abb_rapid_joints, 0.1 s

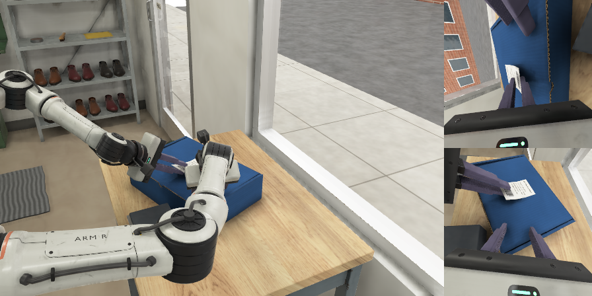R joints 79 30 -88 71 -85 48 -22, 649 -69 904, 35 51 -79, 84 -54 2, 63. L joints 90 19 -113 90 -150 61 8, 666 67 914, 81 -1 -59, -59 1 -81, 14. Torso joints 367. Base. Camera 85 -691 1513, 62 62 -49, 70 -71 0
T_ROB_R: MoveAbsJ [79.1,30.5,-87.5,71.1,-85.3,47.7,-22.1], vmax, fine, tool0;
T_ROB_R: g_MoveTo 62.7;
T_ROB_L: MoveAbsJ [89.5,19.2,-112.6,89.8,-150.4,61.0,8.1], vmax, fine, tool0;
T_ROB_L: g_MoveTo 14.3;
Set_torso [367.4];
Set_base [0.0,0.0,0.0];

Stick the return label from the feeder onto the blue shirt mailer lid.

T_ROB_R: MoveAbsJ [78.5,29.7,-87.3,69.5,-84.3,48.1,-23.3], vmax, fine, tool0;
T_ROB_R: g_MoveTo 63.0;
T_ROB_L: MoveAbsJ [89.5,19.1,-112.5,89.6,-150.2,60.9,8.0], vmax, fine, tool0;
Set_base [0.1,0.0,0.0];
